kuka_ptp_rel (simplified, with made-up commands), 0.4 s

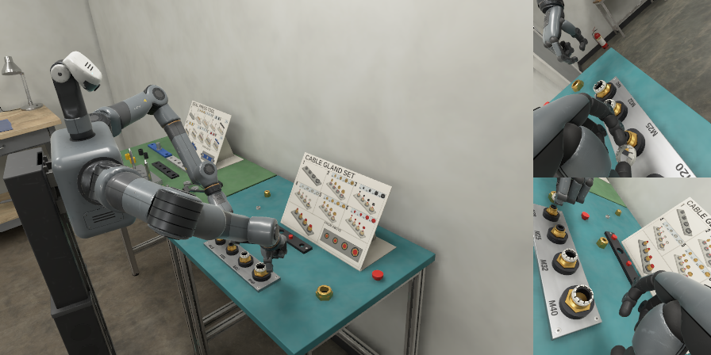R joints 63 92 -99 124 76 -16 -2, 472 -256 120, 0 0 -100, 63 77 0, 20, tips 17 21 108, 26 71 109, 6 44 75, -13 40 66. L joints 86 59 -129 111 -15 5 83, 415 64 85, 0 0 -100, -14 99 0, 9, tips 17 -28 108, 25 -62 109, 6 -44 70, -13 -41 62. Torso joints 804. Base. Camera 68 -1247 959, 34 82 -45, 90 -42 -9

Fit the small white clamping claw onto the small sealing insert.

R: PTP_REL {A1 0.13, A2 1.78, A3 1.20, A4 -4.27, A5 19.95, A6 -0.56, A7 -19.66}
R: GRIP(20.1)
L: PTP_REL {A1 0.70, A2 -8.38, A3 1.58, A4 -3.80, A5 3.90, A6 -3.25, A7 3.12}
L: GRIP(5.1)
